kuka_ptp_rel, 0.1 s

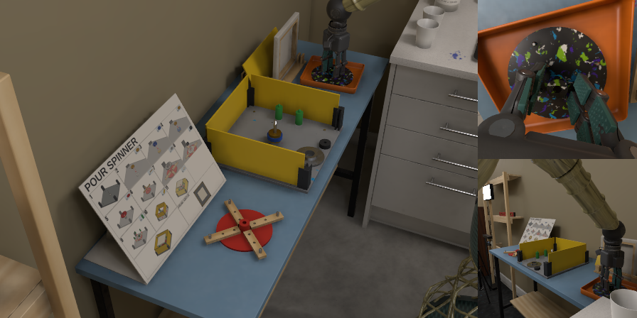R joints 147 30 -5 93 -28 -51 114, 741 -526 25, 0 0 -100, 89 -45 0, 44. Torso joints 461. Base. Camera 331 1327 1173, 30 -71 -64, -92 -38 -1

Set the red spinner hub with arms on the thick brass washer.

PTP_REL {A1 0.29, A2 -0.07, A3 -0.06, A4 -0.05, A5 0.10, A6 -0.29, A7 -0.08}
